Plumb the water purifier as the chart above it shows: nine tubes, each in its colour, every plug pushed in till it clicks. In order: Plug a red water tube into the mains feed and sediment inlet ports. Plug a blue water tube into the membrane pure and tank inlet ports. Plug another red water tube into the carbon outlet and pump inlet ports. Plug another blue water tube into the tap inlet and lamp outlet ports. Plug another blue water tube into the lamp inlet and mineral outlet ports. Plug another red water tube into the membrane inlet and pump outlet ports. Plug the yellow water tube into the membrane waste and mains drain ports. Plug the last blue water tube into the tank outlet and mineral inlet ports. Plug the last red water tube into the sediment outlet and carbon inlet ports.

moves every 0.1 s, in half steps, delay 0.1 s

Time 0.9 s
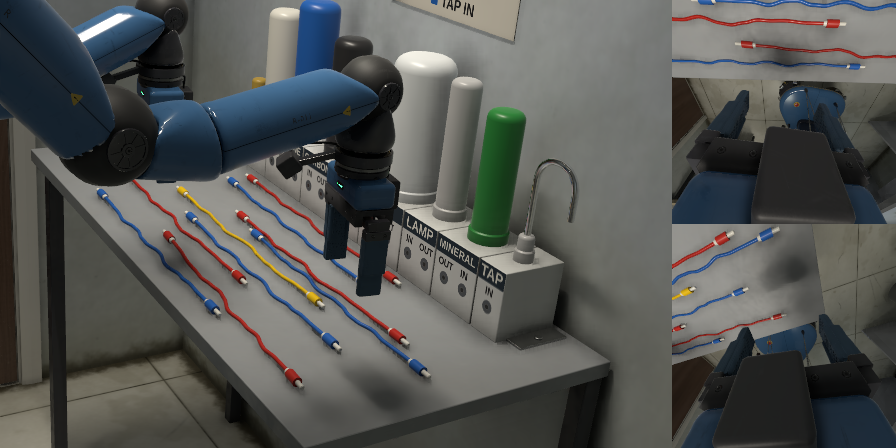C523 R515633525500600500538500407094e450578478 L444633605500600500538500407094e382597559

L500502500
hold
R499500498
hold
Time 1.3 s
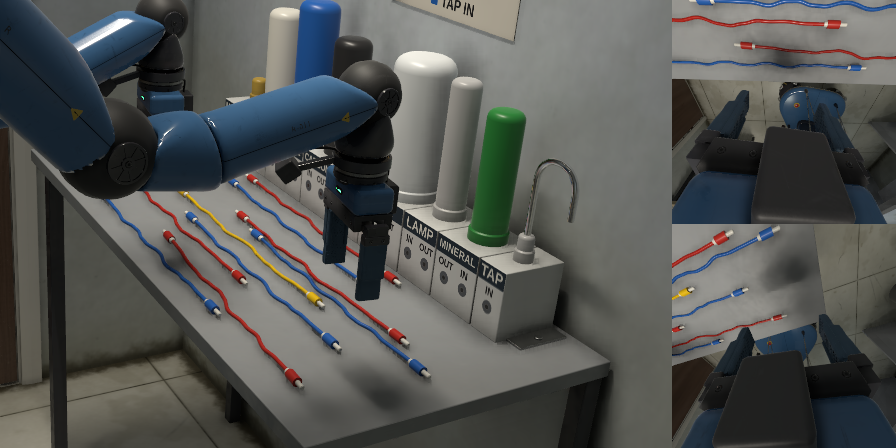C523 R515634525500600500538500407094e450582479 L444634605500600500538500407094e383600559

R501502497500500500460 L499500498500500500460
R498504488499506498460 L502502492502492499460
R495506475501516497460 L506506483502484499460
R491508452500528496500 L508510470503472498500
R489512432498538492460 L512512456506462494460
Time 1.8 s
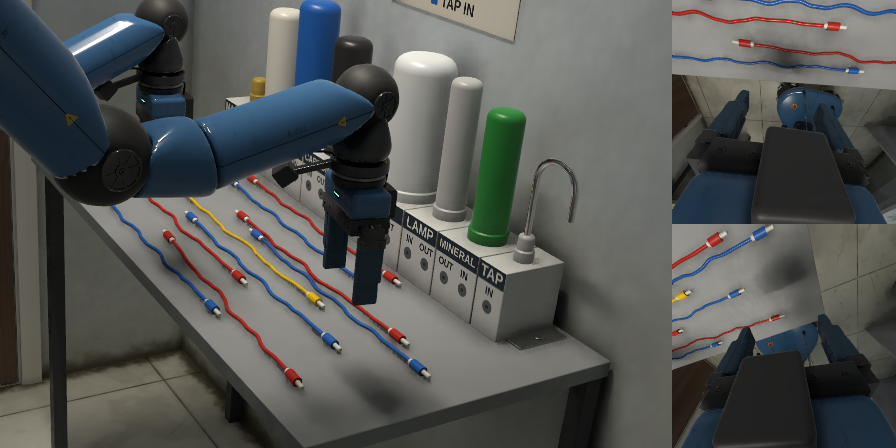C523 R514635523501600500532500405084e449584476 L444635603500600501543501410092e382600558

R486516423498544492500 L514514448508456493460
R486516423500546491500 L516514447508452493473
R488516422500546491500 L515516450506452494500
R487518420498546492500 L515516450506452494500
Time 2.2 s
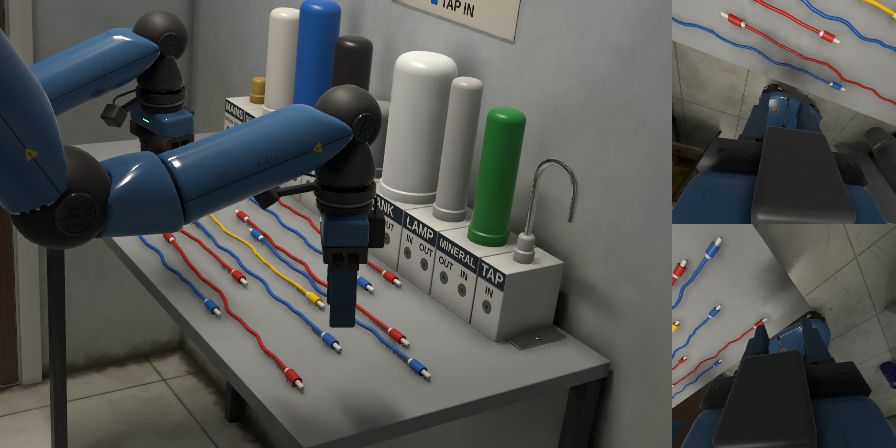C523 R512638507507600498501498400044e440592467 L448638592503600507570503429036e378602552

R485518421498548492500 L515518450506452494500
R486516423497548490500 L515516450507452496500
R485516421497546490500 L514516448507452496500
R485516421498546492500 L516516447508452493500
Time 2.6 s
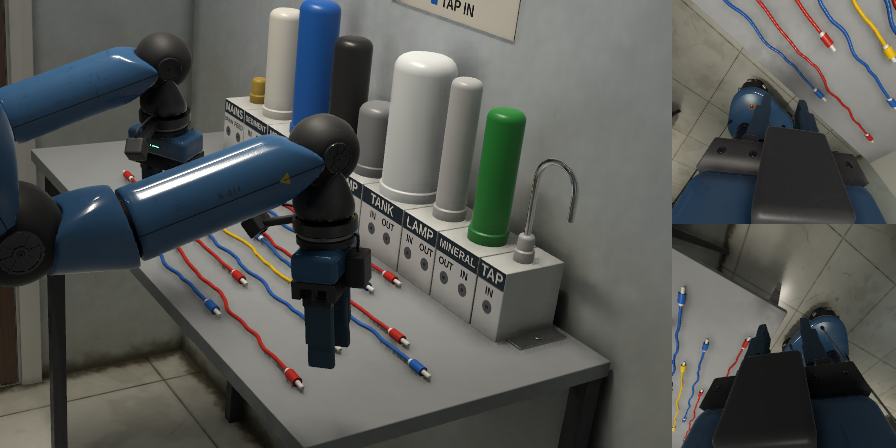C523 R509642489512599494465498406044e431598458 L451642581503599513591503459036e376602548

R485516421498546492500 L514516448508452493500
R487516420497546490500 L514516448506452494500
R484518419499546489500 L515516450506452494500
R484516419500546491500 L515516450506452494500
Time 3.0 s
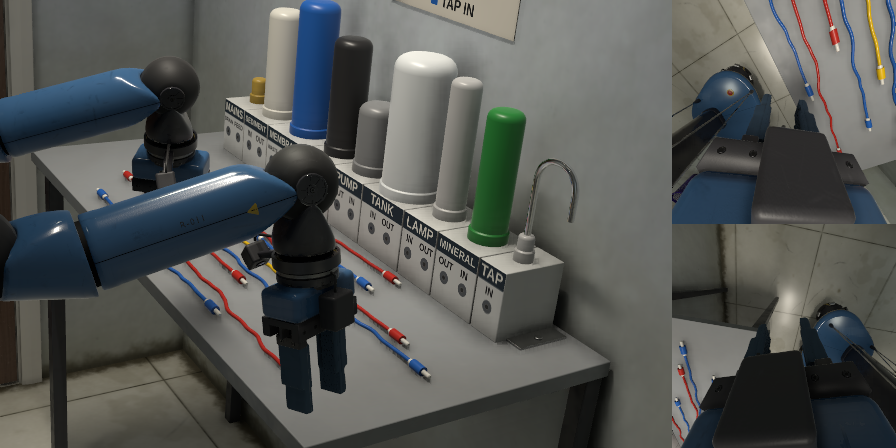C523 R506645472516598487434501425044e423601451 L455645570501598520600500494036e377602546

R486516423498546492500 L513514449506454494500
R486514427498544492500 L512512452506456494500
R488510442499534494500 L511512462504466495500
R492508461498522497500 L507508475502476496500
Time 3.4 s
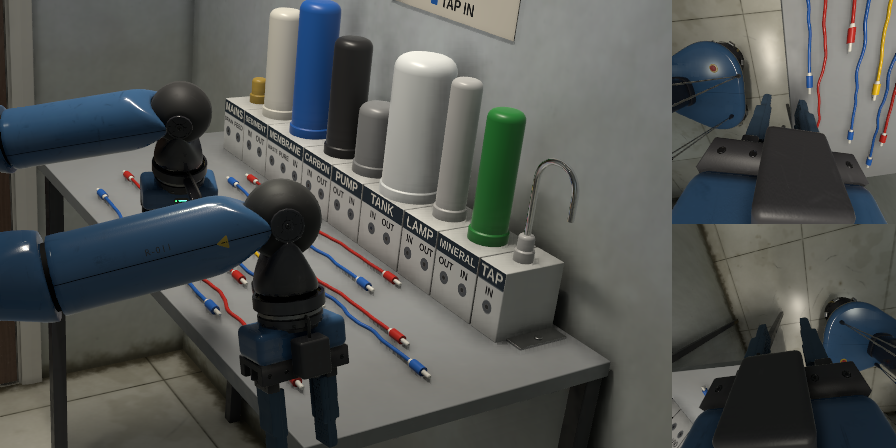C523 R503649454517597481413506452044e416602447 L458649559497597525595496529036e381602544

R496504481498510497500 L502502487502488499500
L501500497
hold
hold
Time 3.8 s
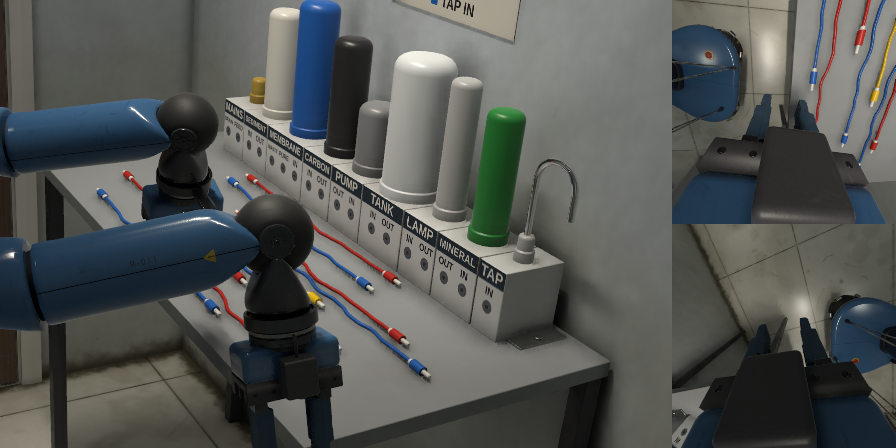C523 R502650449517596479408508461044e414603446 L459650555495596526592494540036e382601543

hold
B502503501
B506509502
B510516503
